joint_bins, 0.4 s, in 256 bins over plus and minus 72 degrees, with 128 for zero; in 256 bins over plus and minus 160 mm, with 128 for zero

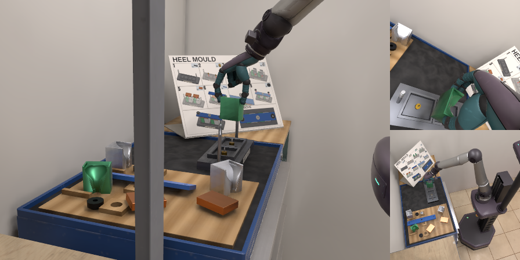R joints 45 23 9 102 28 25 -48, 506 -267 181, -1 0 -100, 98 -21 -1, 52, tips 15 13 124, 24 80 125, 6 80 125, -10 42 56, -22 42 51. Torso joints 811. Base. Camera 253 762 357, 32 -91 -25, -94 -34 3

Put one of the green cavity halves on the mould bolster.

142 148 139 121 134 127 98 98 128 128 128 128 128 128 128 128 128 128 128 128 128 128 128 128 128 128 128
